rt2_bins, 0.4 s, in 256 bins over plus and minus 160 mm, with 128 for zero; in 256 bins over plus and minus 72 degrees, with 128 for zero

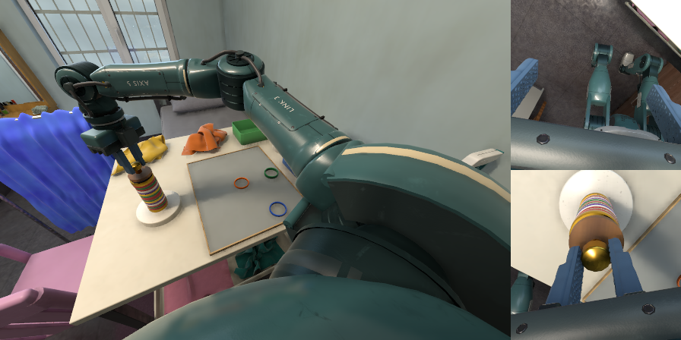R 567 -126 196, 0 0 -100, 41 -91 0, 27. L 351 225 343, 0 0 -100, 0 -100 0, 110. Base. Head -50 41. Camera 84 -64 489, 49 -58 -65, -76 -65 0

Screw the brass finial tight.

0 128 128 128 128 128 44 214 128 128 128 128 128 128 0 128 128 128 128 128
